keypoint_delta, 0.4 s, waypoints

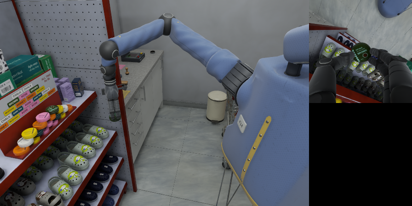R -257 661 976, -3 100 -1, 27 0 -96, 41, tips 0 -28 176, 15 36 178, -15 35 178. Base. Camera 1803, -3 53 85, 100 5 0

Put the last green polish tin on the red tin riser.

R500500500504500486496500514t500511497i500493499m500491498 B538553548
